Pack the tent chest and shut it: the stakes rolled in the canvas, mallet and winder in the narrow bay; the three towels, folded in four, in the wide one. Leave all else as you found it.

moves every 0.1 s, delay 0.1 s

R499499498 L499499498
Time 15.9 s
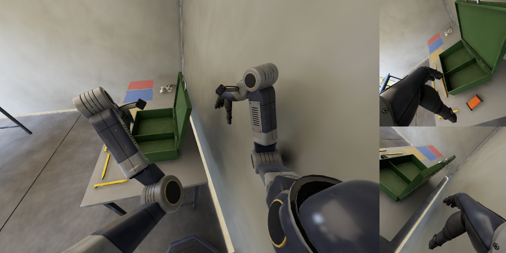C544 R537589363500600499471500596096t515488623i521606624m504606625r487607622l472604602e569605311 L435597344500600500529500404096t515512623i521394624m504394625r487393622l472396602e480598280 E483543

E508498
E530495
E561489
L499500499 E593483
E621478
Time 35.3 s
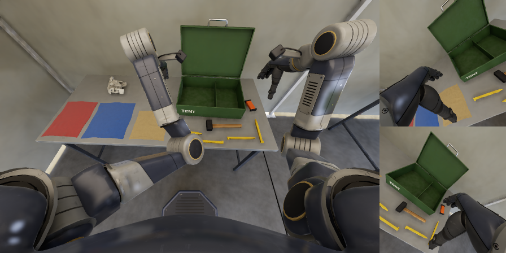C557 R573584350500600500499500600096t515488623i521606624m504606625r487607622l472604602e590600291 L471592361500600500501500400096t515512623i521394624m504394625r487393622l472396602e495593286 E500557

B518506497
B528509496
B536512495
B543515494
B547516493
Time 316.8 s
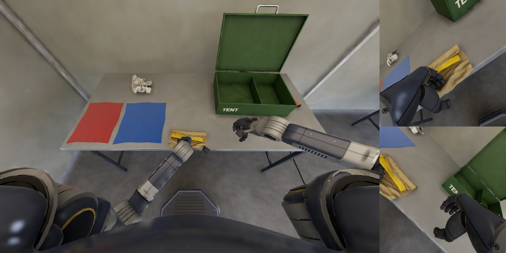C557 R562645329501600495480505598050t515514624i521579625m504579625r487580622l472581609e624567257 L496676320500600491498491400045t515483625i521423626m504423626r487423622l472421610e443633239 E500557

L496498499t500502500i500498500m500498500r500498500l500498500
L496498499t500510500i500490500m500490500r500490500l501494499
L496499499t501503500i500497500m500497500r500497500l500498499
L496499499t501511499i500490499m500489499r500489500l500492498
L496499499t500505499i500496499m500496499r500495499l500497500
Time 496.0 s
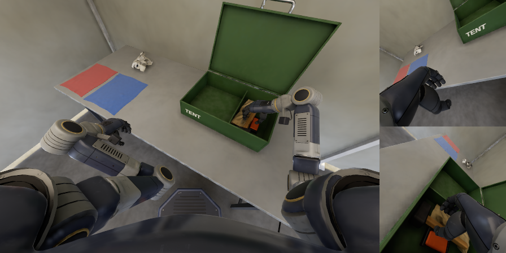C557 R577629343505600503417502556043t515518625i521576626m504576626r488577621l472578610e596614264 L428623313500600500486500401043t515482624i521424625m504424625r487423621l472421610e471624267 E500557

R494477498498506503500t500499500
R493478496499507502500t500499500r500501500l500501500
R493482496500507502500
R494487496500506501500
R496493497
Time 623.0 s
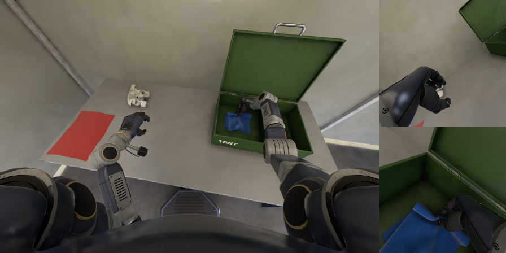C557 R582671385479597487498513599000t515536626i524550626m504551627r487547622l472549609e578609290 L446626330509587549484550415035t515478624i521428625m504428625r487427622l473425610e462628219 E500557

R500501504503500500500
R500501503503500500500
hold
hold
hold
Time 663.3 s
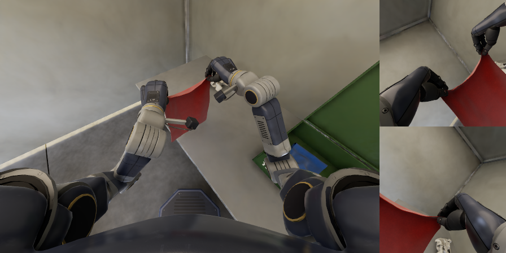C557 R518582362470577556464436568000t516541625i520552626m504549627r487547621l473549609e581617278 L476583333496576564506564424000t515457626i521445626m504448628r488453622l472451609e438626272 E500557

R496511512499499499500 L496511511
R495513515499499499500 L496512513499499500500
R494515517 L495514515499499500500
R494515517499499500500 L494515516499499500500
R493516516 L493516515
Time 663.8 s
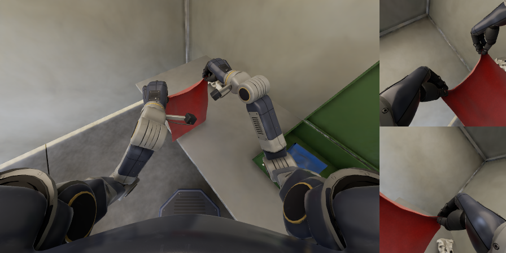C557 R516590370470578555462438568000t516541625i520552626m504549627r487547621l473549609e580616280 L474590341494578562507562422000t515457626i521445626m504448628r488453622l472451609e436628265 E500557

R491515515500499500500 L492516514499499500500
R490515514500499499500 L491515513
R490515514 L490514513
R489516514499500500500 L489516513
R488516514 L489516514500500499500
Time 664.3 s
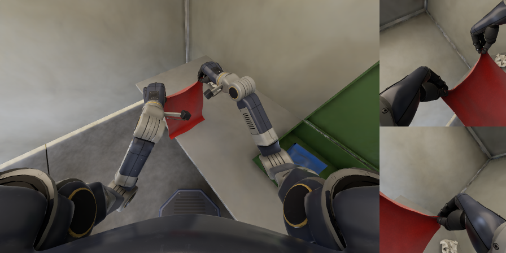C557 R511599379470579553460439568000t516541625i520552626m504549627r487547621l473549609e577616282 L469598349493579561508561421000t515457626i521445626m504448628r488453622l472451609e437631256 E500557

R488516514 L488517514
R488517515 L488518515499500500500
R488518516500500499500 L488518515
R489518516 L488518516
R488518515 L488519516500500500500
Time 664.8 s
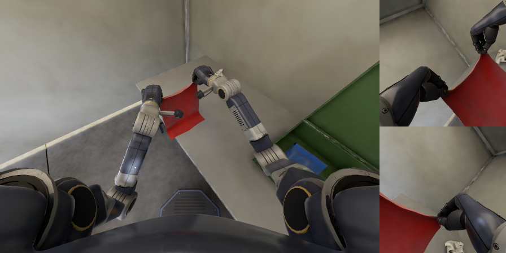C557 R505608387470580552460440569000t516541625i520552626m504549627r487547621l473549609e573615286 L463607357494580560508560421000t515457626i521445626m504448628r488453622l472451609e437632252 E500557

R488518515 L488518515
R488517515500500500500 L488517515500500500500
R489517515 L489517515
R490516514 L489516514500500500500
R490515513500501500500e493492511 L489516513
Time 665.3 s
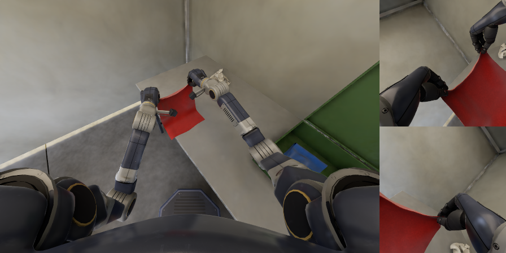C557 R498619397470580552460440569000t516541625i520552626m504549627r487547621l473549609e568612291 L456619367494580559508560420000t515457626i521445626m504448628r488453622l472451609e437632251 E500557

R490514512e493491511 L490514512
R492513511499500500500e491493510 L491513511499500500500
R493511509e491493509 L493512510
R493510508e492493508 L493510509
R494508507 L494508507
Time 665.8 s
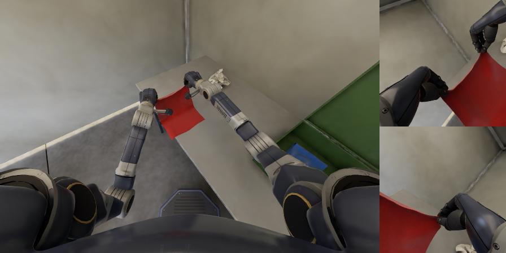C557 R493626403470581551460441570000t516541625i520552626m504549627r487547621l473549609e564609295 L452626373494581558508559419000t515457626i521445626m504448628r488453622l472451609e435631252 E500557

R496507505 L495507505
hold
L499500500
hold
hold
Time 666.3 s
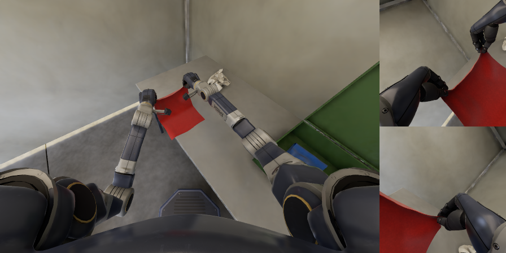C557 R492629406470581551460441570000t516541625i520552626m504549627r487547621l473549609e562607298 L449629376494581558508559420000t515457626i521445626m504448628r488453622l472451609e435631253 E500557

hold
hold
L501499499e496499503
hold
L501498499
hold
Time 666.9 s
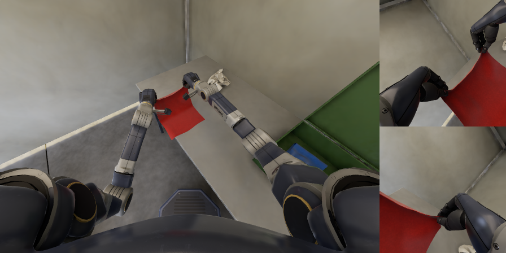C557 R492629406470581551460441570000t516541625i520552626m504549627r487547621l473549609e562607297 L450629376494581558508559419000t515457626i521445626m504448628r488453622l472451609e434631254 E500557

hold
hold
R502502495 L503502495
R505505491 L506505491
R508507488 L508507488
R510509487 L510509487
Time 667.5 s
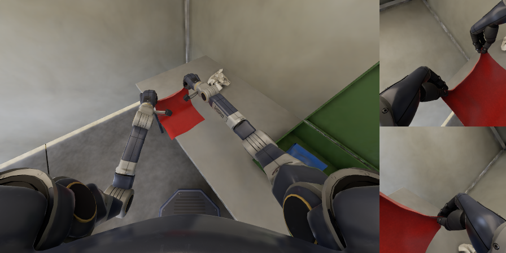C557 R493631403470581551460441570000t516541625i520552626m504549627r487547621l473549609e564610294 L451630373494581558508559419000t515457626i521445626m504448628r488453622l472451609e436632250 E500557

R510511486 L511510486
R510511486 L511511486
R510511486 L509512486
R509511487 L508512487
R508512487 L508512487
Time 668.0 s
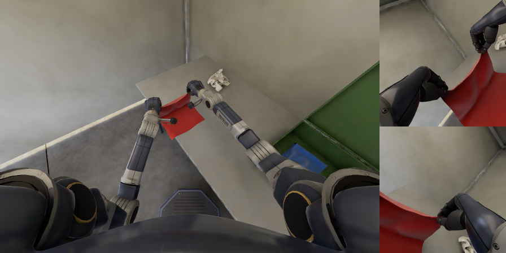C557 R499637397470581551460441570000t516541625i520552626m504549627r487547621l473549609e568616287 L456637366494581559508559420000t515457626i521445626m504448628r488453622l472451609e443633241 E500557

R508513487 L509513487501500500500
R508514487 L508514487
R509514487501500500500 L508514487
R508514487 L508514488
R508514487 L508514488501500500500
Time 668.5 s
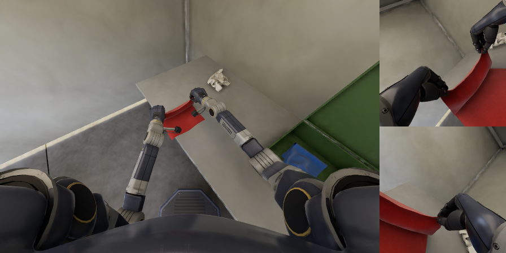C557 R503645390470580552460440570000t516541625i520552626m504549627r487547621l473549609e572620280 L461644360494580559508559420000t515457626i521445626m504448628r488453622l472451609e448632233 E500557

R508513488 L508514487
R508513488500500501500 L508514487
R508513488501500501500 L508514488
R508515487 L508514488501500500500
R509515486 L508514487e517495486
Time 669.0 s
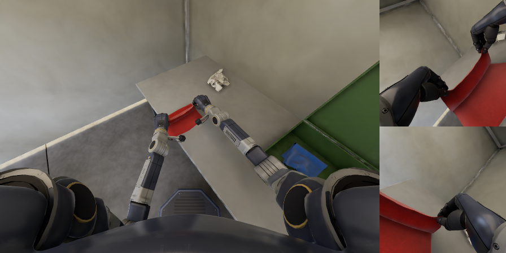C557 R508652384470579553461439569000t516541625i520552626m504549627r487547621l473549609e576621274 L465652354494580560508560421000t515457626i521445626m504448628r488453622l472451609e454630225 E500557

R509514487 L509514486e519494487
R508513488 L508513487501500500500e517494489
R507512489501500500500 L507512489
R505509491 L505510491
R504507493 L504507493
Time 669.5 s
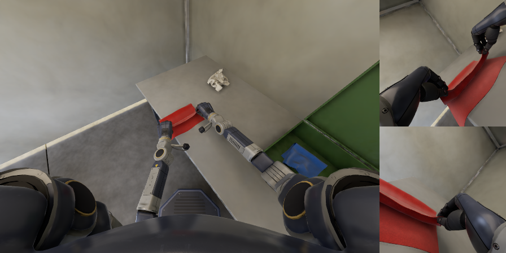C557 R512660378470579553461439569000t516541625i520552626m504549627r487547621l473549609e581621270 L470659348494579561508561421000t515457626i521445626m504448628r488453622l472451609e463627219 E500557

L502504496
R501501498
hold
R499499499
hold
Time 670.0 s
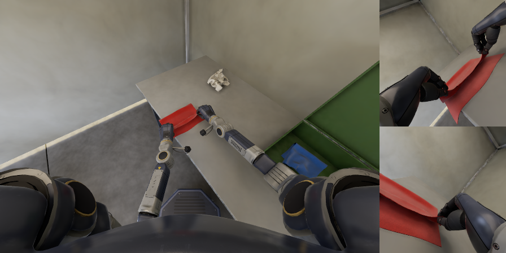C557 R513661377470579553461439569000t516541625i520552626m504549627r487547621l473549609e582621269 L471661347494579561508561421000t515457626i521445626m504448628r488453622l472451609e462627218 E500557

hold
hold
R501501497 L501502497501500500500
R503504496501500501500 L502504495
R504505495502500501500 L503506494501500500500
R505506494502500501500 L503506493502500500500
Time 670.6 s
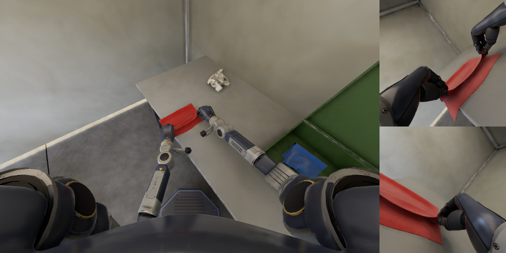C557 R514663376469578554461438568000t516541625i520552626m504549627r487547621l473549609e583621269 L471662346494578562508562422000t515457626i521445626m504448628r488453622l472451609e462627218 E500557

R504506493 L504506493502500500500
R505506493501500501500 L504506493502500500500
R504506493 L503506494
R504505494502500500500 L503506494501500500500
R502504494 L503504494501500500500
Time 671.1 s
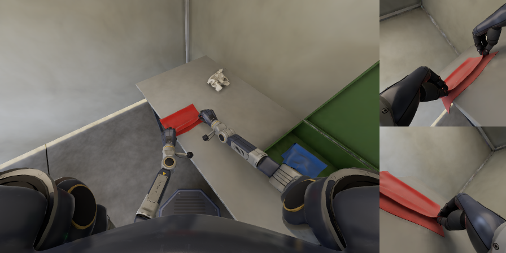C557 R516666373468576557462435566000t516541625i520552626m504549627r487547621l473549609e586620267 L474666342494576564508565424000t515457626i521445626m504448628r488453622l472451609e456628216 E500557

R502503495 L503503495501500500500
R501501497
R500500499
L500500499
hold
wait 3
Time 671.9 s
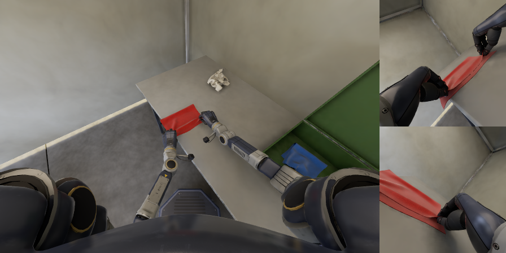C557 R517667372468576557462435566000t516541625i520552626m504549627r487547621l473549609e586620266 L475667341494576565508565425000t515457626i521445626m504448628r488453622l472451609e455628216 E500557

L499500499
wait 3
Rt501519493i500489496m500493496r500501500 L499499500t502478492i499513495m501509495r500499500
R499498500t500511496i501494498m500498498r500504501l500503500 L499498501t501487495i499509497m500506496r500498500l500498500
R498498501t499499499i501503499m500506499r500508500l499509501 L499498502t500502498i499500498m500496498r500492500l500492500
R498497501i500502500m501505499l499506500 L500497502t500501499i499503499m500500498r500495500l500495500
R499497501t499492499i499508499m501511499r501508500l500509500 L500497502t500509498i499494499m501491498r500490500l500491500
R499497501501500501500t499494500i500504499m500506499r500504500l501504499 L499497502t501506499i500498499m501495499r500496500l500496500
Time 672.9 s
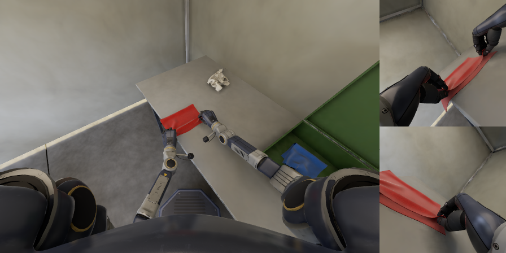C557 R517667372468576557462435566000t515541624i521555626m504553625r487553621l472556610e586620267 L475666342494576565508565425000t514459625i521445626m504446626r488447622l472445609e455628216 E500557

R498497501t500491500i500508499m500508500r500508500l500507500 L500497502501500500500t501511499i500491499m500491500r500492500l500492500
R498498501500500500500t500495500i500504500m500503500l500505500 L500497501t500505500i500496500m500497500
R499498501t500494501i500506501m500506501r500508500l500508500 L500498501t500506501i500493501m500494501r500492500l500492500e504500501
R499497500t500496500m500504500 L500498501t500504501i500495501m500495500r500494500l501494500
Rt500495500i500505500m500506500r500505500l500506500 L500498500t500505500i500494500m500494500r500494500l501494500
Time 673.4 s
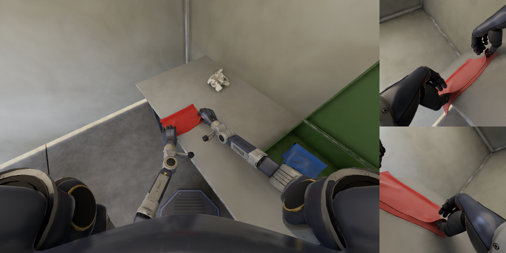C557 R516666373467575557463434566017t515531624i521563625m504563625r487563621l472565609e586620268 L475665343494575566507566425017t515469624i521438625m504438625r488438622l472436609e456628217 E500557

R500498499i500503500m500503500l500503500 L501498499t500503500i500497500m500497500r500497500
R501498497t500496500i500504500m500504500r500504500l500504500 L501498497t500504500i500496500m500496500r500496500l500496500
R503498494t500496500i500504500m500503500r500504500l500503500 L502498493t500503500i500497500m500497500r500497500l500497500
R506498490l500503500 L505499489t500503500i500497500m500497500r500497500l500497500
R509498487t500497500i500503500m500503500r500503500l500503500 L507498486t500503500i500497500m500497500r500497500l500497500
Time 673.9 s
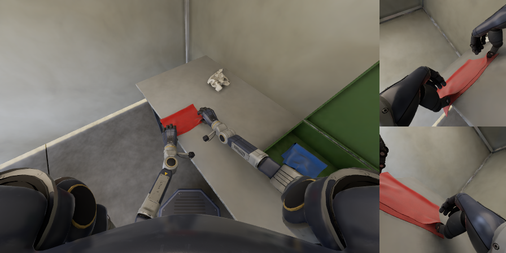C557 R517665372467575557463434565030t515524624i521570625m504570625r487571621l472572609e587620265 L476664342494575565508566425030t515476624i521430625m504430625r487430622l473428609e457627215 E500557

R509496487m500502500 L508496486499500500500
R507494489499500499500 L507495488
R504496493 L504496494
L501498498e493501501
Le488503504
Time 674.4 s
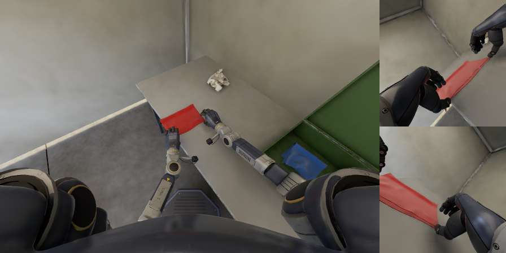C557 R521663367468576557462435566035t514522624i521572625m504572625r487573621l472574609e590620260 L479663337494576565508565424035t515478624i521428626m504428625r487427622l473426609e457626212 E500557

R500494498498500499500t501498500i500501500m500501500r500501500l500501500 L500495498498500500500t500502500i500499500m500499500r500499500l500499500
R503483495495500498500 L503485494494500500500e515494492
R503477495494500496500i500502500m500502500r500501500l500502500 L504477494492500499500i500499500m500499500r500499500l500498500e522492492
R502476497492500495500m500501500 L503476498491500499500i500499500m500499500r500499500e519496498
R499478500490499495500t500499500m500501500r500501500 L500477502490499499500t500501500i500499500e508502508
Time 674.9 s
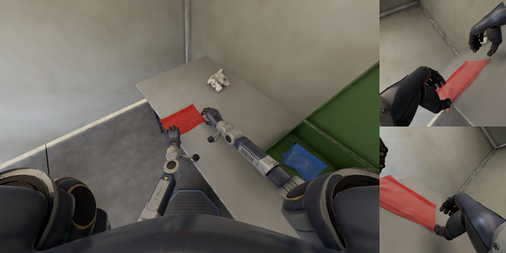C557 R522657365471581551460442571038t515520624i521573625m504574625r487574621l472576609e589622257 L480656335494582558509558419038t515480624i521427626m504427625r487426622l473424609e462624210 E500557

R497479503489499494500 L499478504488500499500e494509519
R497481504489500493500 L499482504487501499500e486513526
R498484502490501494500 L500486502488501499500
R498489501494500496500 L500490500492501499500
R499494500498500498500
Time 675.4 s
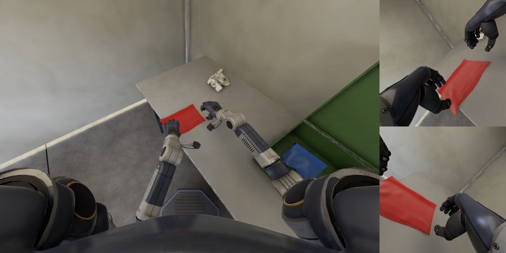C557 R522647366481592534454461580039t515520624i521574625m504574625r487575621l472576609e588620265 L481647336496592539509539409039t515480624i521426626m504426625r487426622l473424609e457629221 E500557

L500499499499500500500
hold
hold
hold
hold
